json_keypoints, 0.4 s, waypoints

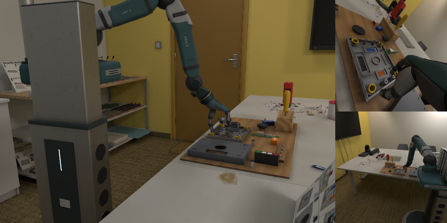R 287 -491 66, -1 -2 -100, 41 -91 2, 35, tips 15 13 125, 15 82 125, 6 44 74. Base. Camera -902 -705 416, 91 35 -22, 36 -93 -1
{"arm": {"points": [287.7, -489.0, 186.1, 275.7, -466.5, 65.7, 298.2, -516.3, 66.6], "thumb": [15.0, 13.0, 124.7], "index": [14.8, 81.7, 125.3], "middle": [6.3, 43.7, 74.1]}, "base": [0.0, 0.0, 0.000]}

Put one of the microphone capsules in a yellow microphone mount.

{"arm": {"points": [271.8, -544.9, 190.4, 265.4, -532.5, 69.9, 277.7, -565.5, 71.0], "thumb": [15.0, 26.8, 124.7], "index": [14.8, 68.6, 125.5], "middle": [6.3, 43.7, 74.0]}}
